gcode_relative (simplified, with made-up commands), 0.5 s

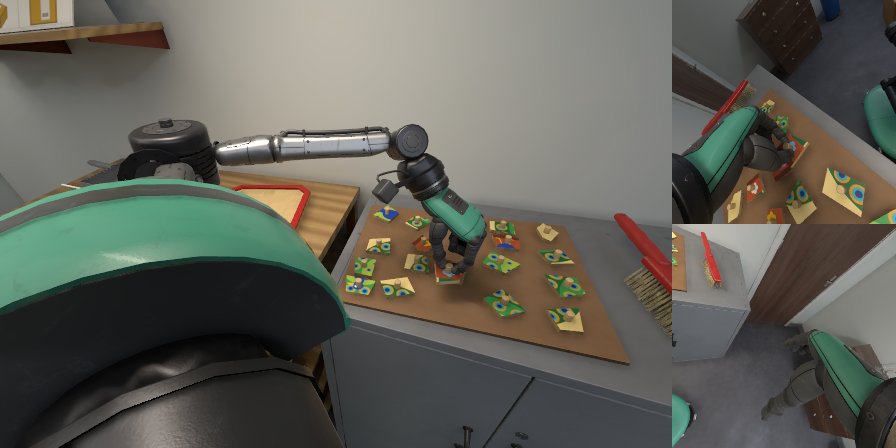R 320 -301 1204, -1 0 -100, 100 0 -1, 96, tips 15 -12 123, 21 106 124, 4 106 125, -13 107 122, -28 104 102. L 405 299 987, 0 1 -100, -42 91 1, 0, tips 15 -37 125, 16 -60 125, 7 -44 67, -10 -41 60, -21 -40 54. Base. Head 60 35. Camera 80 76 1356, 36 71 -60, 86 -50 -7

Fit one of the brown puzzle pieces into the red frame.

T2 G91 G1 X-27.3 Y72.8 Z0.5 A0.0 B-0.2 C34.0 S0.4
